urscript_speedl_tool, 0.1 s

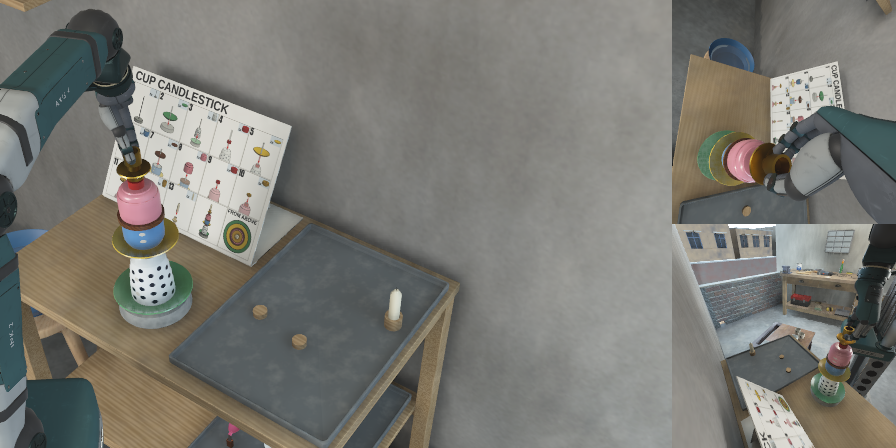R -323 766 1097, 24 93 -28, -21 33 92, 26, tips 15 26 124, 23 66 125, 6 67 125. Base. Camera 1121, 2 64 77, 100 -3 0

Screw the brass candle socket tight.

speedl(in_tool([-0.005, 0.002, 0.004, 0.11, 1.26, 1.70]), a=5)
rq_move(227)
set_thumb([0.000, 0.000, 0.000])
set_index([0.000, 0.000, 0.000])
set_middle([0.007, -0.010, 0.000])
set_base([0.000, 0.000, 0.00])
